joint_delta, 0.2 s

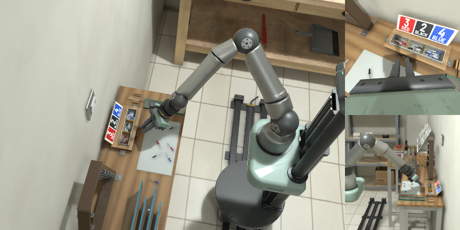R joints 44 46 56 117 65 -12 -108, 622 68 58, 59 32 -74, 47 -88 -1, 13. Torso joints 505. Camera 445 942 1659, 4 -52 -86, -98 -17 6

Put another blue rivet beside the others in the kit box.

R510539590552436303665500
